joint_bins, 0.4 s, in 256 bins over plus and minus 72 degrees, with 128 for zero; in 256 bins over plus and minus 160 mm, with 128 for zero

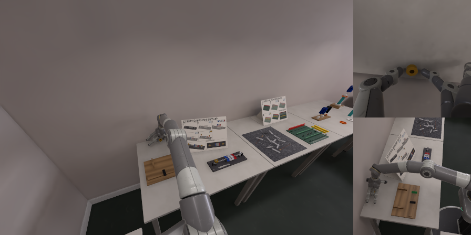R joints 15 74 10 39 -21 65 -120, 864 -133 27, 22 7 -97, -3 100 6, 43, tips 0 -34 176, 30 124 157, 0 32 178, -30 125 157. Torso joints 761. Camera 19 116 850, 75 -38 -55, -45 -89 0

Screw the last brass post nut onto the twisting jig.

128 128 128 128 128 128 128 54 128 131 128 128 128 128 128 124 128 128 128 128 128
